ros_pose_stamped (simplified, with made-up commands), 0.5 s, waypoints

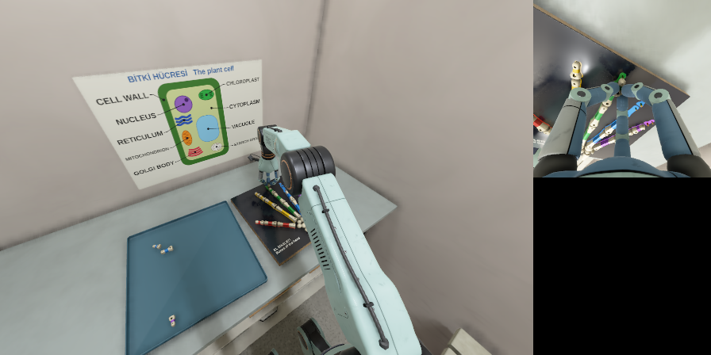R 620 -200 57, 2 -3 -100, 4 -100 3, 7, tips 0 -14 146, 7 4 144, -12 7 146. Base. Camera 52 165 646, 65 -41 -64, -53 -85 0
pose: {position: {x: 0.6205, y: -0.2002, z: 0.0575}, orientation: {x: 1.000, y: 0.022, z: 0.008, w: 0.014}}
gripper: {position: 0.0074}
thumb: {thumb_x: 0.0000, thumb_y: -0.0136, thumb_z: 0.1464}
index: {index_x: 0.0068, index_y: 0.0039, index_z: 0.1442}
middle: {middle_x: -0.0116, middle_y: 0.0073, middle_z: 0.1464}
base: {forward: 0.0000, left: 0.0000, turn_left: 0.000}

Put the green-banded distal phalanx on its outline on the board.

pose: {position: {x: 0.6204, y: -0.2004, z: 0.0546}, orientation: {x: 0.998, y: 0.006, z: 0.069, w: 0.008}}
gripper: {position: 0.0000}
thumb: {thumb_x: 0.0000, thumb_y: -0.0096, thumb_z: 0.1447}
index: {index_x: 0.0074, index_y: 0.0032, index_z: 0.1442}
middle: {middle_x: -0.0088, middle_y: 0.0035, middle_z: 0.1443}
base: {forward: 0.0000, left: 0.0001, turn_left: 0.000}
